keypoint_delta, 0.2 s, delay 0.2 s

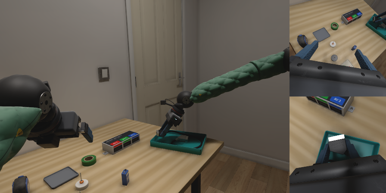R 72 350 856, -59 81 0, 0 -1 100, 46. L -219 187 443, -5 67 75, 100 1 6, 110. Camera 409, -1 18 98, 100 5 0

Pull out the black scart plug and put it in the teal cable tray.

R498521501526512497515513477 L500500500499500500499500500
